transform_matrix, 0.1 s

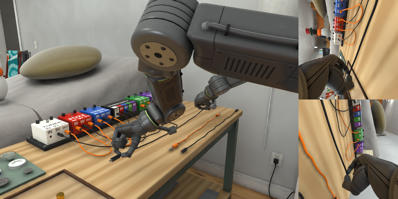R 571 -350 827, 2 -64 -77, 100 2 0, 0, tips 14 30 91, 16 45 92, 5 37 56, -8 34 50, -18 34 45. L 571 222 826, 1 64 -77, -100 1 0, 0, tips 14 -31 91, 16 -46 92, 6 -37 56, -8 -34 50, -18 -34 45. Base. Camera 160 616 1135, 59 -77 -25, -79 -61 -1
right matrix: -0.019 1.000 0.016 0.571 0.768 0.025 -0.641 -0.350 -0.641 0.000 -0.768 0.827; gripper: 0.000; thumb: 0.014 0.030 0.091; index: 0.016 0.045 0.092; middle: 0.005 0.037 0.056; ring: -0.008 0.034 0.050; little: -0.018 0.034 0.045
left matrix: -0.005 -1.000 0.009 0.571 -0.768 0.009 0.640 0.222 -0.640 -0.004 -0.768 0.826; gripper: 0.000; thumb: 0.014 -0.031 0.091; index: 0.016 -0.046 0.092; middle: 0.006 -0.037 0.056; ring: -0.008 -0.034 0.050; little: -0.018 -0.034 0.045
base: 0.000 0.000 0.000

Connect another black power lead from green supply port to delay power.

right matrix: -0.019 1.000 0.013 0.571 0.766 0.023 -0.643 -0.350 -0.643 -0.003 -0.766 0.889; thumb: 0.015 0.033 0.090; index: 0.017 0.043 0.091; middle: 0.005 0.037 0.057; ring: -0.009 0.035 0.050
left matrix: -0.005 -1.000 0.006 0.571 -0.768 0.008 0.641 0.222 -0.641 -0.001 -0.768 0.890; thumb: 0.015 -0.034 0.090; index: 0.017 -0.043 0.091; middle: 0.006 -0.036 0.057; ring: -0.008 -0.035 0.050; little: -0.018 -0.034 0.046
